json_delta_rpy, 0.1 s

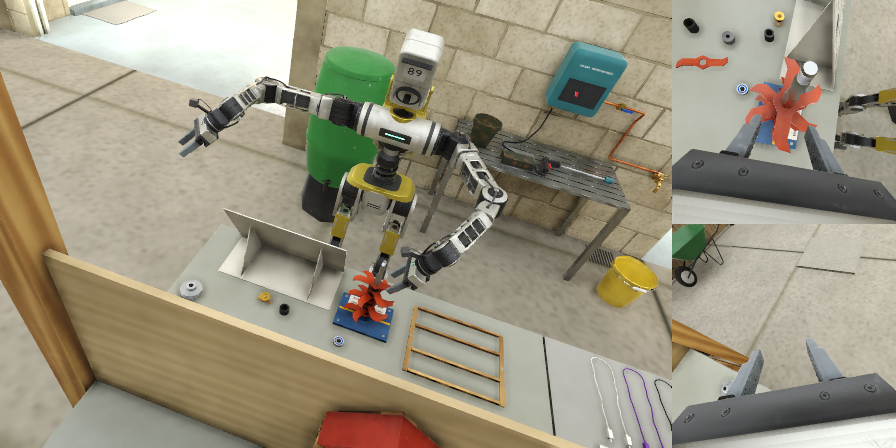R 448 -643 365, 40 -61 -68, -84 -55 0, 60. L 576 145 219, 0 -50 -86, -100 0 0, 60. Base. Camera 1470 45 1169, -74 -10 -66, -28 94 18

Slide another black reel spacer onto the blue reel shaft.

{"base": {"forward": 0.4, "left": -0.1, "turn_left": 0.2}}
